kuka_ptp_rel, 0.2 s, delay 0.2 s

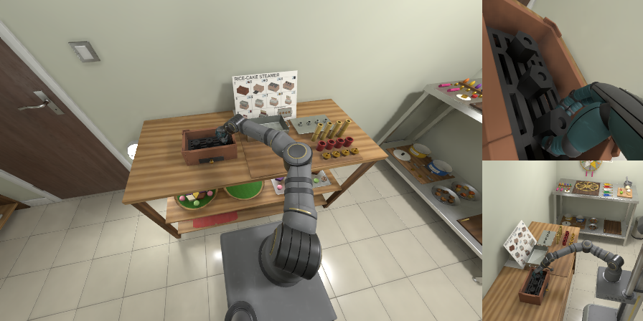R joints 31 80 75 68 -81 39 6, 669 117 81, 8 2 -100, 85 52 8, 34, tips 13 15 104, 20 61 105, 6 61 106. Torso joints 566. Base. Camera 14 143 712, 61 -13 -79, -20 -98 0

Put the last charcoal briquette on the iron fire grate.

PTP_REL {A1 -0.05, A2 0.04, A3 -0.05, A4 -0.04, A5 -0.02, A6 -0.05, A7 0.02}
GRIP(31.6)
SET_thumb({thumb_x -0.9, thumb_y -9.1, thumb_z 1.5})
SET_index({index_x 0.3, index_y 4.0, index_z 0.9})
SET_middle({middle_x 0.5, middle_y 4.6, middle_z 1.3})
